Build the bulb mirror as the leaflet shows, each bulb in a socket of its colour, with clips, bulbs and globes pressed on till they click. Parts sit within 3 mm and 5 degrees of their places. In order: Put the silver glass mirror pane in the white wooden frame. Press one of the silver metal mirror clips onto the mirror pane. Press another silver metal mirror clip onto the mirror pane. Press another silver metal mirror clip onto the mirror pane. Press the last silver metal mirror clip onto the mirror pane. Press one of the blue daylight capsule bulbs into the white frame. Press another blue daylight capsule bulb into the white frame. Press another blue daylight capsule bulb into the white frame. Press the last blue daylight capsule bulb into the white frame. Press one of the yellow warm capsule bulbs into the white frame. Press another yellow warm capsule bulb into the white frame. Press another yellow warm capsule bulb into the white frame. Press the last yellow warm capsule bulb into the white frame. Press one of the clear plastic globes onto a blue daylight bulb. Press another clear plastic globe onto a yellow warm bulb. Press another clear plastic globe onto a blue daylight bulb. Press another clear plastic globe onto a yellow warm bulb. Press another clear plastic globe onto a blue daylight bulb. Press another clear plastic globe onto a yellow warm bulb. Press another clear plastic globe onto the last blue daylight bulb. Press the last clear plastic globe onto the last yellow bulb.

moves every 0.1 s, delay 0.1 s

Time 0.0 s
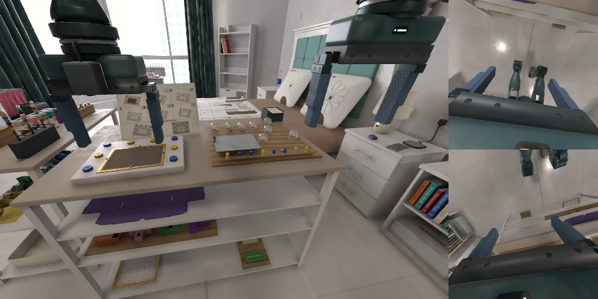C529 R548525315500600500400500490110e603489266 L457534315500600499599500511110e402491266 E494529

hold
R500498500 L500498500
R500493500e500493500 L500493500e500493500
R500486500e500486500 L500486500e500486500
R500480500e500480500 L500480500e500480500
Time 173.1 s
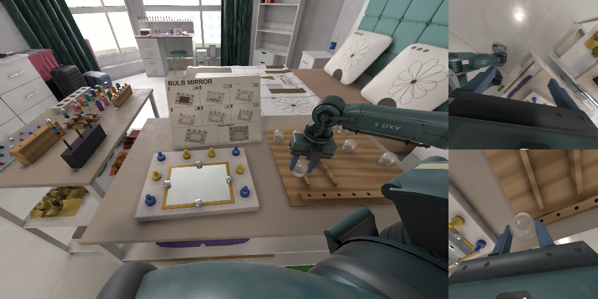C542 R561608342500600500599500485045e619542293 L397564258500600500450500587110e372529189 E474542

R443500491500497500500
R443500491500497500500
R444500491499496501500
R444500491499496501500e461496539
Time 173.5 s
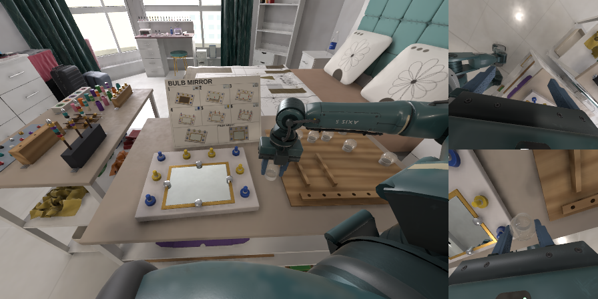C542 R537608339501600500599499490045e608541311 L397564258500600500450500587110e372529189 E474542

R444500491500497501500e456496536
R444500491500497500500e451496533
R444500491500496500500
R444499492500496501500
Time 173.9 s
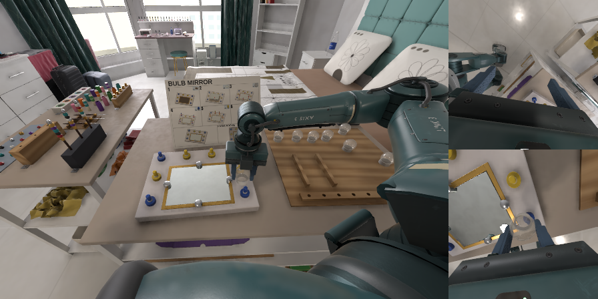C542 R513609335501600500600499495045e589540326 L397564257500600500450500587110e372529189 E474542

R444499491500496501500
R444500491500496500500
R444500491500496500500
R444499492500497501500e445501508
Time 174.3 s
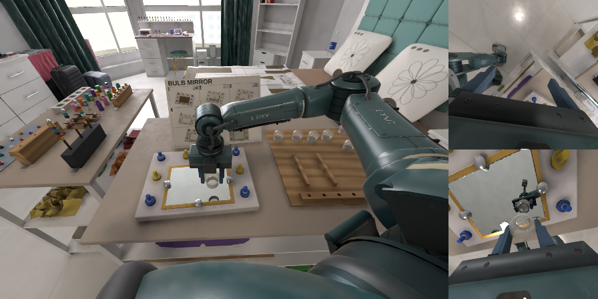C542 R490608332501600500600499501045e566540336 L397564258500600500450500587110e372529189 E474542

R445499492500497501500e445499503
R445500492500496501500
R444500491500496500500
R448500492500496500500
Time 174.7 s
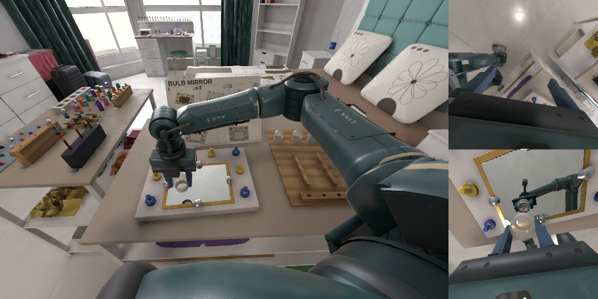C542 R466609329501600500600499506045e542541337 L397564258500600500450500587110e372529189 E474542

R453500493500497501500
R462501494500497501500
R470501495
R480502497
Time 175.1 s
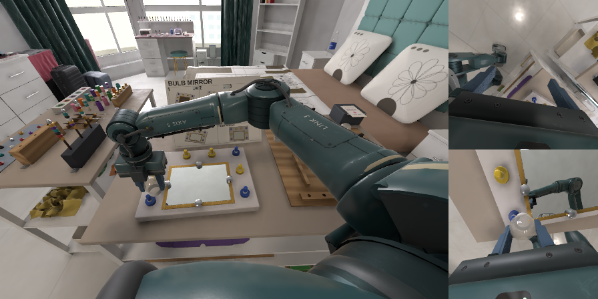C542 R447609326501600500599499511045e522543332 L397564258500600500450500587110e372529189 E474542

R488503499
R494502500
R498501500
hold
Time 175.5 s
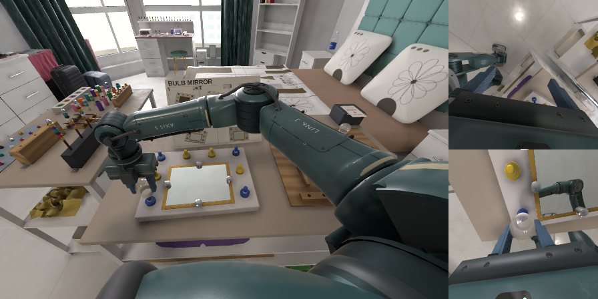C542 R443609325500600500599500511045e516543330 L397564258500600500450500587110e372529189 E474542

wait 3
R500507500
R500514500
R499519499
R499518499
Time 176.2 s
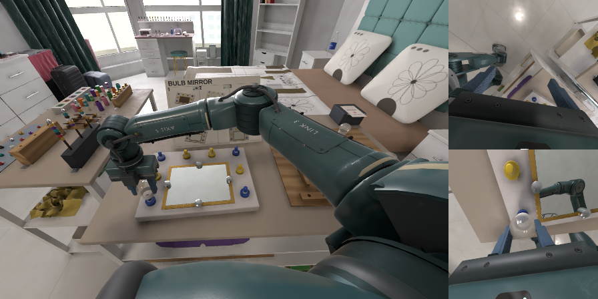C542 R443613325500600500599500511045e516545330 L397564258500600500450500587110e372529189 E474542

R499516499
R500513500
R500512500
R500511500
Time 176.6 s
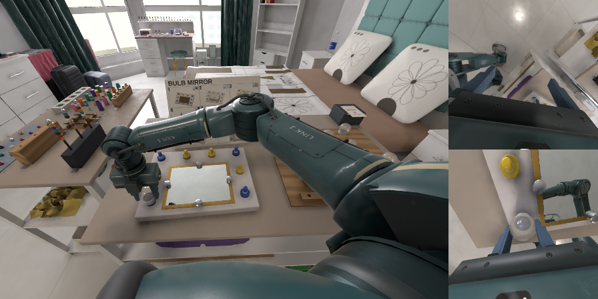C542 R442619325500600500599500511045e515549329 L397564258500600500450500587110e372529189 E474542

R500507501
hold
hold
R501507501
R502510500
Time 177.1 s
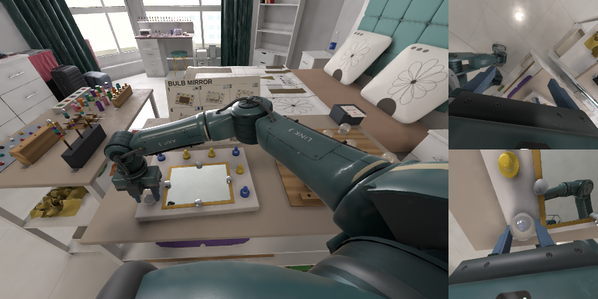C542 R442622325500600500599500511045e515550329 L397564258500600500450500587110e372529189 E474542

R502513500
R503516501
R503516501
hold
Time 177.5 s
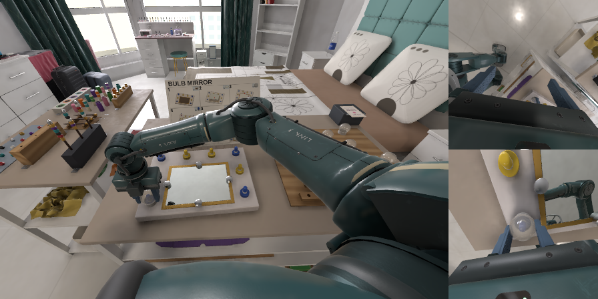C542 R442622325499600501599501511045e515550329 L397564258500600500450500587110e372529190 E474542

hold
R502508502
R501501502499500499519
R501500502
hold
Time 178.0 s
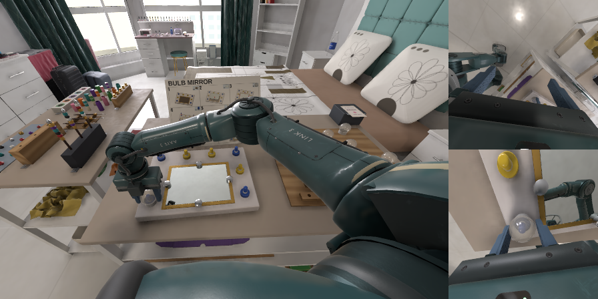C542 R443622325500600500599500511055e516550329 L397564257500600500450500587110e372529189 E474542

hold
hold
hold
R500486500
R502473501
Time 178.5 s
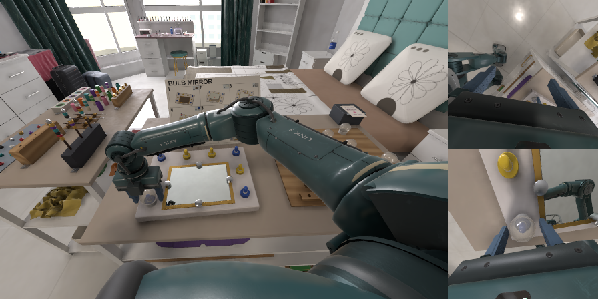C542 R443622325500600500599500511064e515550329 L397564258500600500450500587110e372529189 E474542

R514470512501500500500
R528477524502500500503
R538486533502501500500
R542494537502501500500
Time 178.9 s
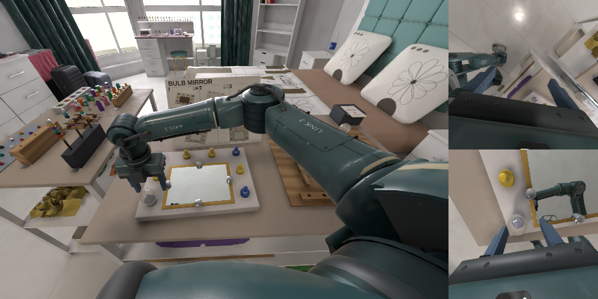C542 R448611330500600501599500511067e522544332 L397564258500600500450500587110e372529189 E474542

R542500537503501500500
R543501537503501500500
R543500537503501500500e538494505
R543500538
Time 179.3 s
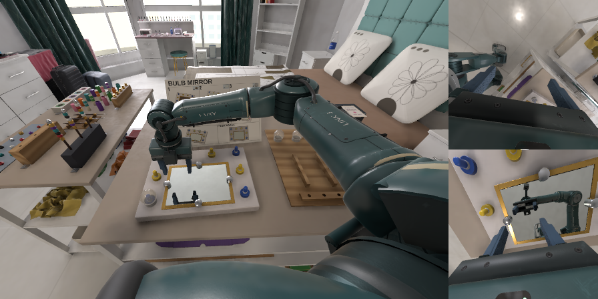C542 R466610345500600505600500509067e540542337 L397564258500600500450500587110e372529189 E474542

R543500536502501499500
R544501536503501499500
R543500535503501500500
R545500535503501500500
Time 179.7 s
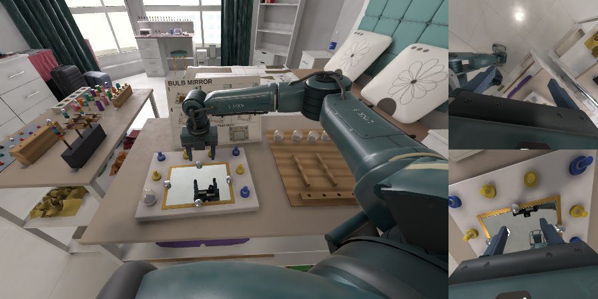C542 R485610360500600508600499508067e555541337 L397564258500600500450500587110e372529189 E474542

R545500534503501500500
R546500533503501500500
R546500532503501500500
R547500532503501500500e526498493
